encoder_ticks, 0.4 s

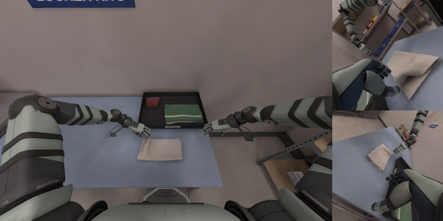R joints 143 36 -7 113 -14 -32 -101, 416 -254 929, 0 0 -100, 17 99 0, 66, tips 12 0 104, 18 79 106, 3 79 105, -10 79 102. L joints 110 31 16 92 -28 -45 -106, 435 130 868, -7 -30 -95, 24 92 -31, 38, tips 13 -14 105, 18 -65 105, 3 -65 105, -10 -66 102. Torso joints 739. Base. Head 0 50. Camera 132 0 1467, 64 0 -77, 0 -100 0
3671,2459,1966,3338,1884,1687,897,66,12,0,104,18,79,106,3,79,105,-10,79,102,3297,2399,2235,3100,1730,1532,839,38,13,-14,105,18,-65,105,3,-65,105,-10,-66,102,739,0,0,2048,2048,2617

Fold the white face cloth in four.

3671,2459,1966,3338,1884,1687,898,66,13,0,105,18,79,105,4,79,105,-10,79,102,3262,2442,2249,3101,1695,1528,833,52,12,-5,105,18,-73,105,3,-73,105,-10,-73,102,739,0,0,2048,2048,2616
